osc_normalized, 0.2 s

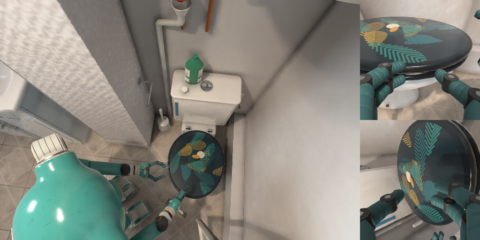R 390 -177 529, 80 21 -56, -54 -15 -83, 41, tips 0 -32 146, 12 29 146, -12 23 146. L 358 -2 445, 74 -58 -34, -62 -79 0, 43, tips 0 31 146, 12 -29 147, -12 -29 147. Camera 355 -184 1823, 20 26 -94, 79 -62 0

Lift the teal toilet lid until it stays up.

[0.015, 0.019, 0.141, 0.000, 0.000, 0.000, 0.28, 0.000, 0.000, 0.000, 0.000, 0.006, 0.002, 0.000, 0.010, 0.000, 0.013, -0.008, -0.006, 0.000, 0.000, 0.000, 0.32, 0.000, 0.000, 0.000, 0.000, 0.000, 0.000, 0.000, 0.000, 0.000]
